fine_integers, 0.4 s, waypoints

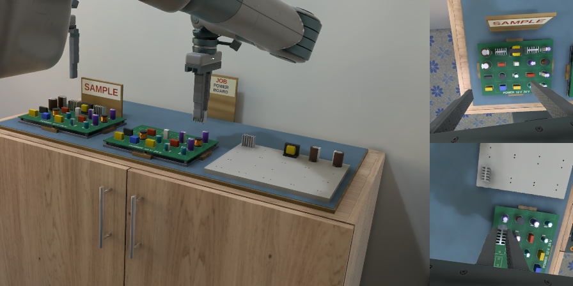R 645 -175 110, 0 0 -100, -100 10 0, 18. L 617 284 169, 0 0 -100, 0 -100 0, 128. Base. Camera -573 -622 446, 90 30 -31, 33 -94 8
64536,-17494,10960,21095,-23213,17,1848,61711,28381,16864,31413,-1,-36,12800,0,0,0

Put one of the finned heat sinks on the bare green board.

64050,-14933,7040,21137,-23210,-11,1350,61712,28406,16858,31417,0,-25,12800,-2,-4,4
